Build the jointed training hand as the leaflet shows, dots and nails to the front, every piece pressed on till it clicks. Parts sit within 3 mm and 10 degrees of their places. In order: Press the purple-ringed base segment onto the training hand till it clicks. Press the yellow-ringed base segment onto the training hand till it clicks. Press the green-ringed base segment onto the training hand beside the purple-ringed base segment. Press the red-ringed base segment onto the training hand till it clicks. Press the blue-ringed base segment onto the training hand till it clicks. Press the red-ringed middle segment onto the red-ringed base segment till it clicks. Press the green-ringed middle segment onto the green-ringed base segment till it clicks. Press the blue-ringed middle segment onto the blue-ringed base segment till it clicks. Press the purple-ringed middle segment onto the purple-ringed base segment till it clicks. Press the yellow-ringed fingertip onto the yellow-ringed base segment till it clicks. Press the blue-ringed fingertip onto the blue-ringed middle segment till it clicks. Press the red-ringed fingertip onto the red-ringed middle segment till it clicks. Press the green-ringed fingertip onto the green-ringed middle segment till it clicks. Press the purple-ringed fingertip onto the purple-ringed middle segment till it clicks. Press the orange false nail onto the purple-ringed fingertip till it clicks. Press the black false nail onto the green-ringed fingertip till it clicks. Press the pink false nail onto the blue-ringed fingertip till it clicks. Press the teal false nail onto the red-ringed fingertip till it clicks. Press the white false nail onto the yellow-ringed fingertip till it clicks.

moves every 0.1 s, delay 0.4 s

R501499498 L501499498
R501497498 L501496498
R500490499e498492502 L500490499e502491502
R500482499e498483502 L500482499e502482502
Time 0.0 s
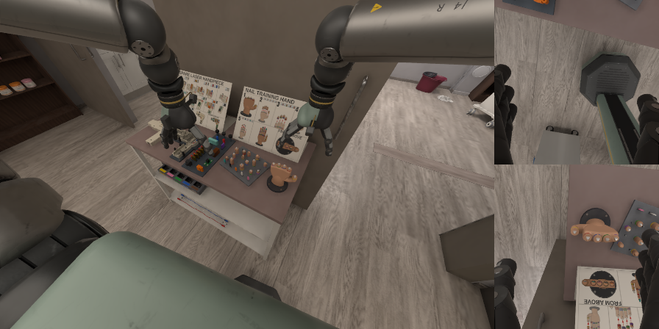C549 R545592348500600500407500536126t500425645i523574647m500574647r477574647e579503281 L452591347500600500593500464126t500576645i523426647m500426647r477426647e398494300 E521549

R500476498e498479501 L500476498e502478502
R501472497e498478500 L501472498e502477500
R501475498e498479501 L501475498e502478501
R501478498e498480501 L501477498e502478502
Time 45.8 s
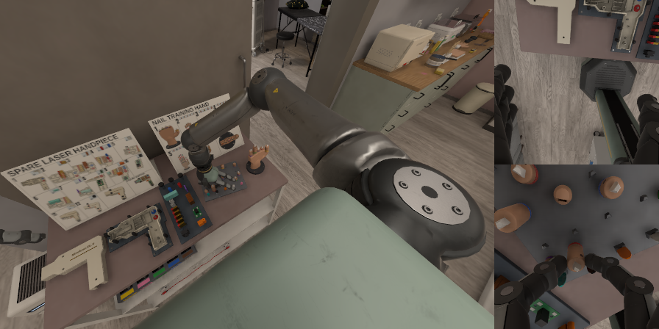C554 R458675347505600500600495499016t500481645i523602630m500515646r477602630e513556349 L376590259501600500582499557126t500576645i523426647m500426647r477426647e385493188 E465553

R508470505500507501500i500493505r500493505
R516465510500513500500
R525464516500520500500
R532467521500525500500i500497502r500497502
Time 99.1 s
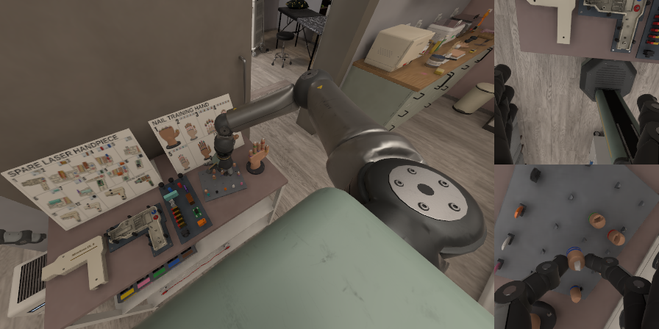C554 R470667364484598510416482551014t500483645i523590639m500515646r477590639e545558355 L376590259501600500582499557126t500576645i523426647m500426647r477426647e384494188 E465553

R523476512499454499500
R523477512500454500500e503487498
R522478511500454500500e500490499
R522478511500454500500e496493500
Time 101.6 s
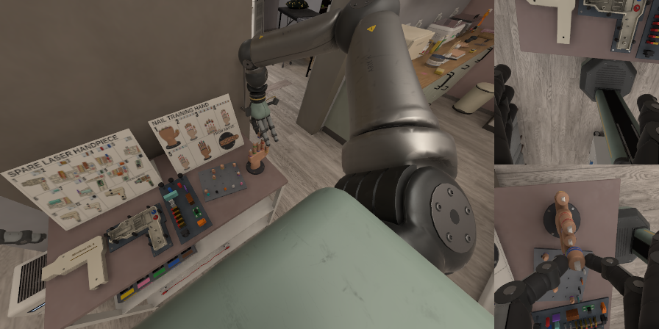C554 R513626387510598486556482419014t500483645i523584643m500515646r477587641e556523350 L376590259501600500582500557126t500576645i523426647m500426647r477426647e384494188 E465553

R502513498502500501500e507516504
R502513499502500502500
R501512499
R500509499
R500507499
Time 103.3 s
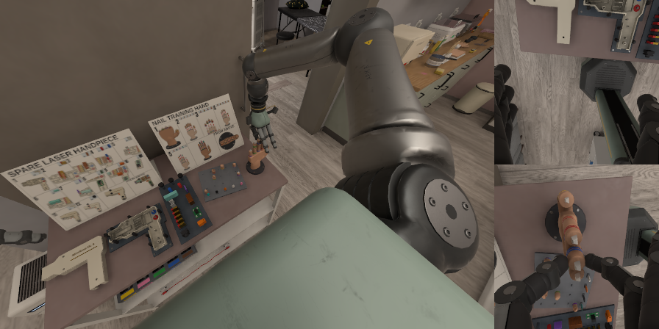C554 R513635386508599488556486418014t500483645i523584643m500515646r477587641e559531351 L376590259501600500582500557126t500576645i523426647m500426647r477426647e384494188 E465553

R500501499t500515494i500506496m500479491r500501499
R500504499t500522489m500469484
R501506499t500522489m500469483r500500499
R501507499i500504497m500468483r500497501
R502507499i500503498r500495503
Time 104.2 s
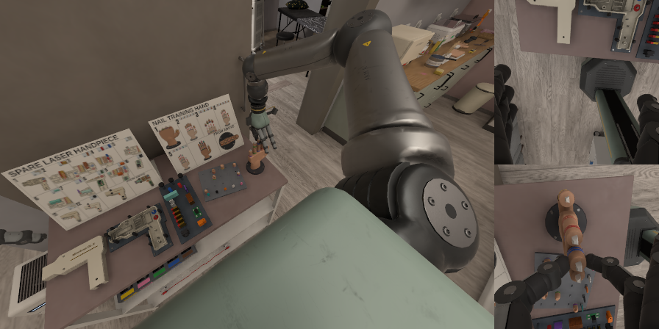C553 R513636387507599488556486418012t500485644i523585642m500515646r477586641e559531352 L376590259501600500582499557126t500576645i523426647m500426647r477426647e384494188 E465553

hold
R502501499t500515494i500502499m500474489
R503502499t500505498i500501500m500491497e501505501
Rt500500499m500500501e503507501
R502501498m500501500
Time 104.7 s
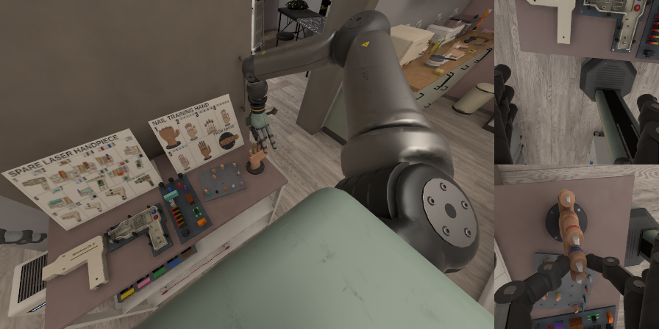C553 R512637387507599488556486418012t500486643i523586642m500515646r477580645e558532352 L376590260501600500582499557126t500576645i523426647m500426647r477426647e384494189 E465553

Rt500499500
R502500498i500501500m500500499
Rt500498500i500503498m500501499r500503498
Rt500498500m500502499
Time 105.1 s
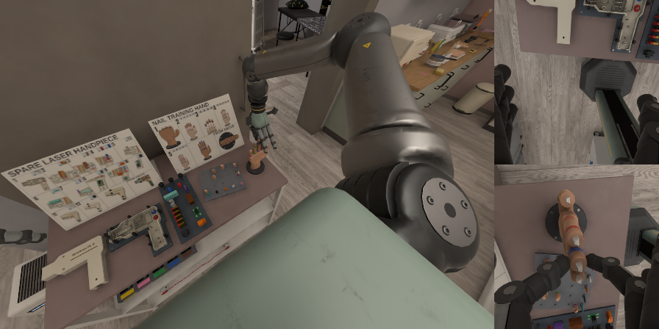C554 R513636387507599488556486418014t500484644i523586642m500517647r477580645e559532352 L376590259501600500582499557126t500576645i523426647m500426647r477426647e384494188 E465553

Rt500498500m500501500
hold
R501498499
R501493499
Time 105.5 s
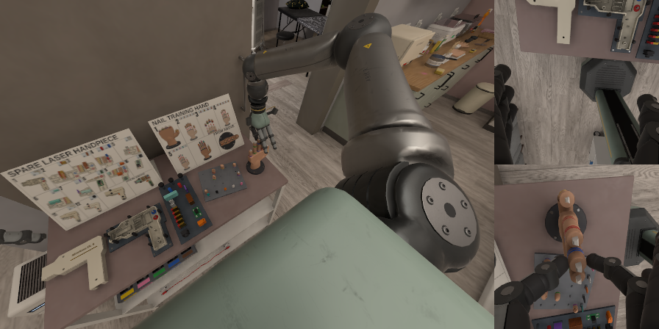C554 R513636386507599488556486418017t500483644i523585642m500518646r477580645e560533352 L376590259501600500582500557126t500576645i523426647m500426647r477426647e384494188 E465553

R500485499501501500500
R497476497501508500500
R494472494501517500500i500502499r500503499
R487485489501529501500i500508494r500510494
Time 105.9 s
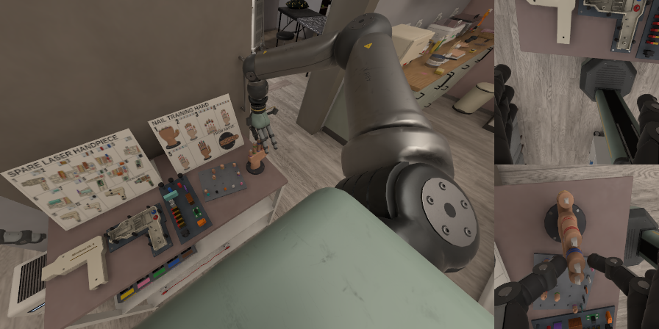C554 R513636386508599488556486418021t500481644i523588641m500519646r477582643e560533352 L376590259501600500582500557126t500576645i523426647m500426647r477426647e384494188 E465553

R481503486501539501500t500499501i500509494m500501500r500513492
R479512486502543500500i500510492r500513491
R480513487502544500500t500498501i500507494r500510492
R482512486502545500500r500507494
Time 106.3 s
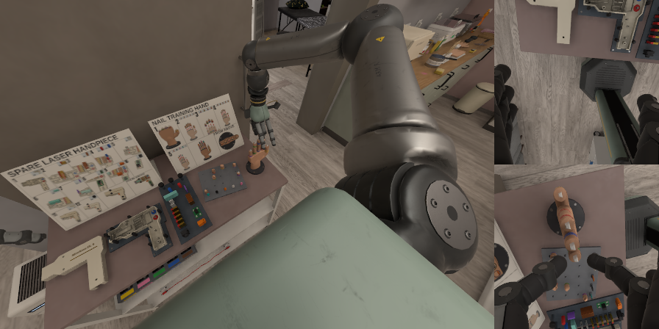C554 R511627385505599489540488409021t500481644i523589640m500519646r477585642e562529351 L376590259501600500582500557126t500576645i523426647m500426647r477426647e384494188 E465553

R483510486502544500500
R483511486502545499500i500503498e494510503
R483512487502544499500e492507503
R481514487502544499500i500504496r500501499
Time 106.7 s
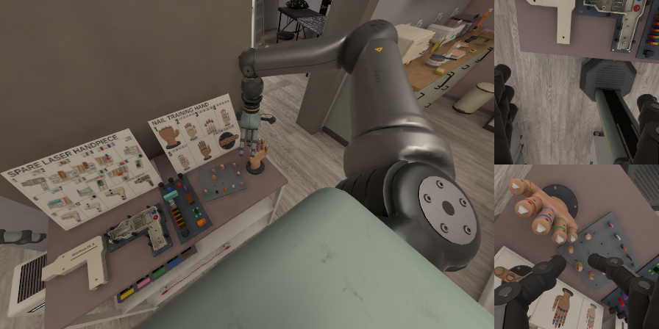C554 R502632379498600491477490403023t500479645i523597634m500520646r477599632e564535351 L376590259501600500582500557126t500576645i523426647m500426647r477426647e384494188 E465553

R481517486501544499500i500504496
R486528489500537499500i500503497
R492539493500527499500
R497545497501515500500
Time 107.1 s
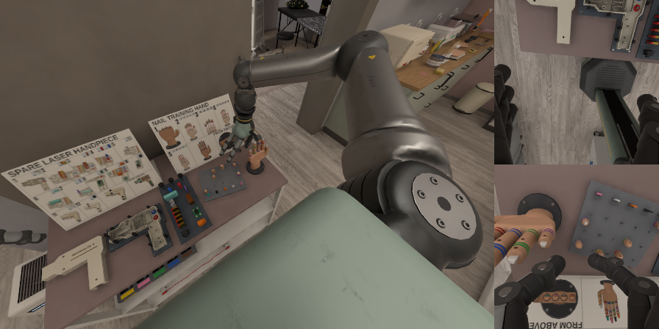C554 R494637374495600497421494439023t500479645i523599632m500520646r477602630e563539353 L376590259501600500582500557126t500576645i523426647m500426647r477426647e384494188 E465553

R500545499e488522503
R502540500e488519502
R501532500e492516500
R501523499
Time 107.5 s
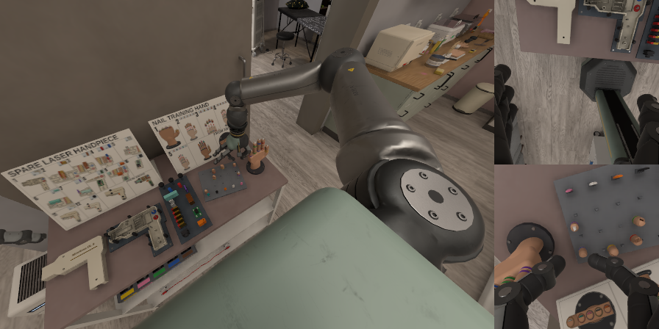C554 R488651370496600499401496483023t500479645i523602629m500520646r477602629e557548354 L376590259501600500582499557126t500576645i523426647m500426647r477426647e384494188 E465553

R501513499
R501506499500500500500
hold
hold
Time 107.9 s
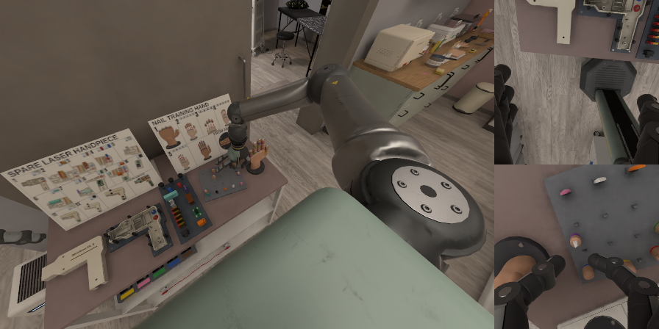C554 R488668370496600500401496485023t500479645i523602629m500520646r477602629e553556355 L376590259501600500582500557126t500576645i523426647m500426647r477426647e384494188 E465553

hold
R501506499
R500513498500499500500
R500517498
R501516499
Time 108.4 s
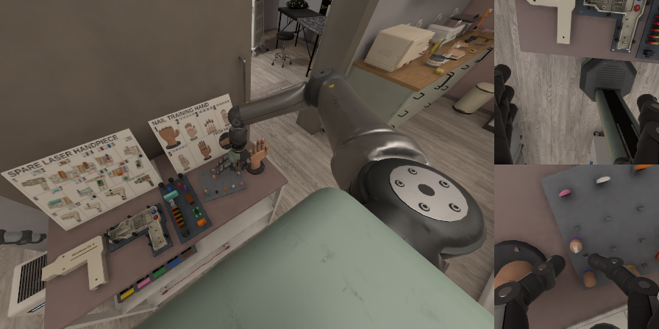C554 R488671370496600500401496485023t500479645i523602629m500520646r477602629e552558355 L376590259501600500582499557126t500576645i523426647m500426647r477426647e384494188 E465553

R501512499
R501508500t500502500m500499500
R501504500t500505500m500496500
hold
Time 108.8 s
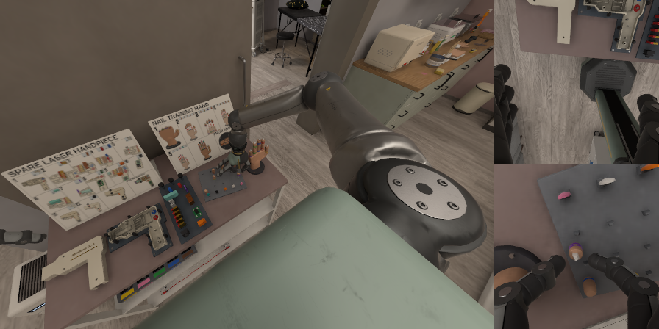C554 R488676370496600500401496484023t500479645i523602629m500520646r477602629e550561355 L376590259501600500582500557126t500576645i523426647m500426647r477426647e384494188 E465553

Rt500505500m500496500
Rt500505500m500496500
Rt500505500m500496500
Rt500501499m500498499
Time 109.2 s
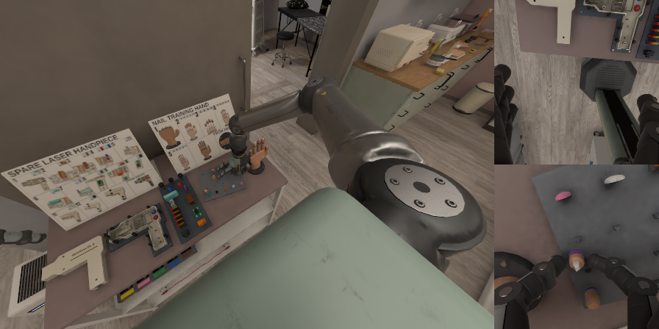C554 R488680370496600500401496485021t500480645i523602629m500519646r477603629e549564354 L376590259501600500582500557126t500576645i523426647m500426647r477426647e384494188 E465553

Rt500504498i500498502m500493497r500497502
Rt500507497i500495505m500488495r500494505
Rt500508497i500494505m500488495r500494505
R500498499t500508497i500494505m500488496r500494505
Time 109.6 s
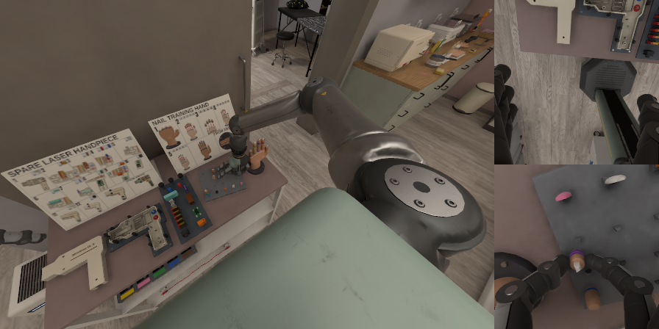C554 R488680370496600500401496485013t500485645i523602629m500516647r477603629e549564354 L376590259501600500582499557126t500576645i523426647m500426647r477426647e384494188 E465553

R500492499i500494505r500494505
R501483499i500493505r500493505
R501470499500503501500r500493504
R502459500500509501500i500494504m500488495r500493504e509478502
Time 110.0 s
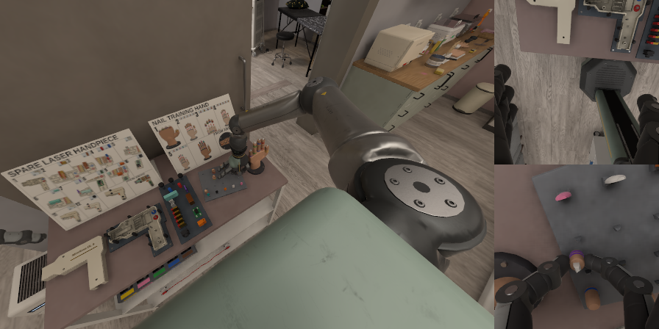C554 R488680370496600500401496485012t500485645i523599632m500514646r477598633e549564354 L376590259501600500582499557126t500576645i523426647m500426647r477426647e384494188 E465553

R504453501500524500500i500494504r500493504
R507453502499538500500i500494503r500493504
R510456504499545500500i500496502r500493504
R512461506499547500500i500498501r500494503
